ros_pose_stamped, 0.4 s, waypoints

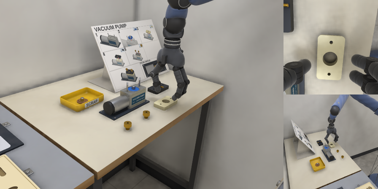R 722 -236 61, 0 0 -100, -96 -28 0, 67, tips 0 -45 176, 15 44 178, -15 44 178. Base. Camera 71 351 444, 74 -53 -42, -56 -83 5
pose: {position: {x: 0.7222, y: -0.2361, z: 0.0609}, orientation: {x: -0.800, y: 0.600, z: -0.001, w: 0.001}}
gripper: {position: 0.0673}
thumb: {thumb_x: 0.0000, thumb_y: -0.0453, thumb_z: 0.1764}
index: {index_x: 0.0152, index_y: 0.0444, index_z: 0.1778}
middle: {middle_x: -0.0152, middle_y: 0.0444, middle_z: 0.1779}
base: {forward: 0.0000, left: 0.0000, turn_left: 0.000}

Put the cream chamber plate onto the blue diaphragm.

pose: {position: {x: 0.7242, y: -0.2362, z: 0.0295}, orientation: {x: -0.798, y: 0.603, z: -0.003, w: -0.002}}
gripper: {position: 0.0596}
thumb: {thumb_x: 0.0000, thumb_y: -0.0403, thumb_z: 0.1764}
index: {index_x: 0.0152, index_y: 0.0400, index_z: 0.1778}
middle: {middle_x: -0.0152, middle_y: 0.0400, middle_z: 0.1780}
base: {forward: 0.0000, left: 0.0000, turn_left: 0.001}
